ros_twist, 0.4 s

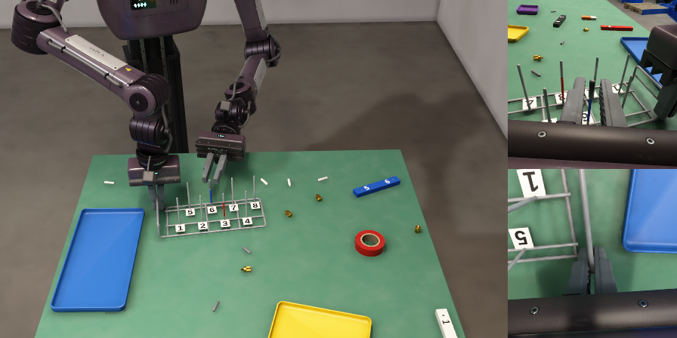R 562 -108 21, -1 -2 -100, -17 -99 2, 4. L 583 16 82, 85 -48 -19, -49 -87 0, 15. Base. Camera 1650 -211 944, -76 23 -61, 30 95 -1

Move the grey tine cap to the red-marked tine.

right_twist: {linear: {x: 0.000, y: 0.000, z: 0.000}, angular: {x: 0.00, y: 0.00, z: 0.00}}
right_gripper: {position: 0.000}
left_twist: {linear: {x: 0.020, y: -0.011, z: -0.006}, angular: {x: -0.01, y: -0.02, z: 0.00}}
left_gripper: {position: 0.015}
cmd_vel: {linear: {x: 0.000, y: 0.000}, angular: {z: 0.000}}
